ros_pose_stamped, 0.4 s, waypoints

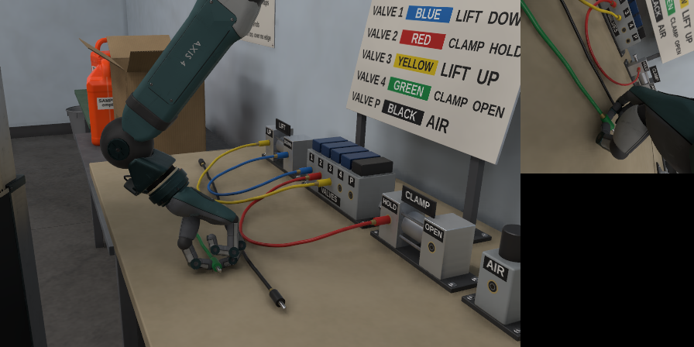R 322 -14 -2, 14 -33 -93, 92 39 0, 0, tips 18 36 105, 18 58 107, 6 43 66. Base. Camera 444 -746 406, -7 95 -32, 100 8 1
pose: {position: {x: 0.3224, y: -0.0145, z: -0.0019}, orientation: {x: 0.541, y: 0.821, z: -0.099, w: 0.152}}
gripper: {position: 0.0000}
thumb: {thumb_x: 0.0181, thumb_y: 0.0359, thumb_z: 0.1051}
index: {index_x: 0.0184, index_y: 0.0581, index_z: 0.1074}
middle: {middle_x: 0.0063, middle_y: 0.0434, middle_z: 0.0661}
base: {forward: 0.0000, left: 0.0000, turn_left: 0.000}

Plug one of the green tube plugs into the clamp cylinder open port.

pose: {position: {x: 0.3233, y: -0.0156, z: 0.0152}, orientation: {x: 0.542, y: 0.821, z: -0.099, w: 0.152}}
thumb: {thumb_x: 0.0201, thumb_y: 0.0519, thumb_z: 0.0961}
index: {index_x: 0.0225, index_y: 0.0411, index_z: 0.0964}
middle: {middle_x: 0.0063, middle_y: 0.0445, middle_z: 0.0631}
